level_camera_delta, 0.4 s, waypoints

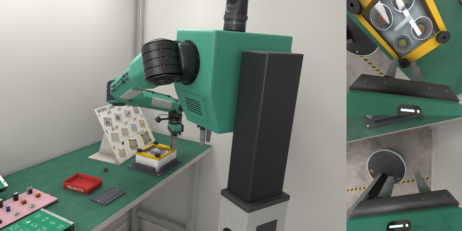R 175 455 1362, 0 100 0, 49 0 87, 56. L 32 541 1515, 0 100 -1, -22 1 98, 33. Base. Camera 635, 1 24 97, 100 -6 0

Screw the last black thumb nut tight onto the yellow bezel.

R500500500500500500500 L500500500500582500467 B500500500
